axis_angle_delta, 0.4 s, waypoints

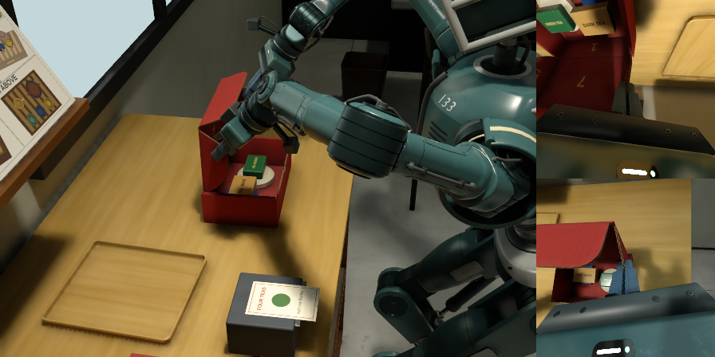R 534 -126 985, 61 17 -78, 27 -96 0, 2. L 535 118 982, 61 -20 -76, 33 95 1, 2. Base. Camera 220 1124 1644, 18 -80 -57, -98 -20 -3

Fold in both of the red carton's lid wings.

right position: -1.1 1.3 -0.5; rotation: 0.07 -0.35 -0.93 13.8; gripper: 0.0
left position: -1.1 -1.6 -0.4; rotation: -0.06 -0.25 0.97 16.1; gripper: 0.0
base: 0.0 0.0 0.0
